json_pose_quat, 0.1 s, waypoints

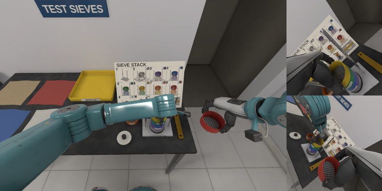R 354 -261 1050, 0 0 -100, 93 37 0, 73, tips 15 5 124, 21 92 126, 5 92 126. L 460 -81 939, -1 1 -100, -100 -2 1, 96, tips 16 12 123, 21 -104 125, 4 -106 125. Base. Head 0 48. Camera 120 0 1448, 67 0 -74, 0 -100 0
{"right": {"position": [0.354, -0.261, 1.050], "rotation": [0.002, -0.561, -0.828, 0.001], "gripper": 0.073, "thumb": [0.015, 0.005, 0.124], "index": [0.021, 0.092, 0.126], "middle": [0.005, 0.092, 0.126]}, "left": {"position": [0.460, -0.081, 0.939], "rotation": [0.001, 0.715, -0.699, -0.006], "gripper": 0.096, "thumb": [0.016, 0.012, 0.123], "index": [0.021, -0.104, 0.125], "middle": [0.004, -0.106, 0.125]}, "base": [0.000, 0.000, 0.000], "head": [0.001, 0.839]}

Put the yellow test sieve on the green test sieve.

{"right": {"position": [0.354, -0.261, 1.051], "rotation": [0.005, -0.561, -0.828, 0.003], "gripper": 0.058, "thumb": [0.016, 0.029, 0.122], "index": [0.020, 0.078, 0.126], "middle": [0.005, 0.083, 0.125]}, "left": {"position": [0.460, -0.081, 0.943], "rotation": [0.000, 0.714, -0.700, -0.001], "thumb": [0.015, 0.011, 0.123], "index": [0.021, -0.106, 0.125], "middle": [0.004, -0.107, 0.125]}, "base": [0.001, 0.000, 0.000], "head": [-0.006, 0.838]}
